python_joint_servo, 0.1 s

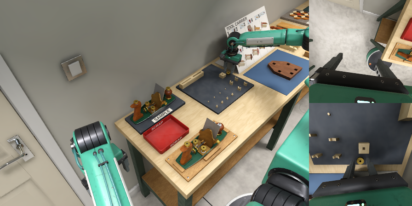R joints 114 54 -125 81 -74 78 -75, 648 -452 41, 0 0 -100, 99 11 0, 36. L joints 161 73 -139 98 110 -108 20, 463 527 260, 0 0 -100, 0 -100 0, 110. Torso joints 508. Base. Camera 90 627 894, 56 -46 -69, -69 -72 -9
right.servo_j([1.998, 0.950, -2.174, 1.421, -1.284, 1.364, -1.309])
right.gripper.move(0.036)
left.servo_j([2.816, 1.274, -2.418, 1.711, 1.920, -1.893, 0.351])
left.gripper.move(0.110)
torso.move(0.508)
base.move(0.000, 0.000, 0.000)

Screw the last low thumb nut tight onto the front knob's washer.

right.servo_j([1.982, 0.954, -2.174, 1.426, -1.289, 1.345, -1.307])
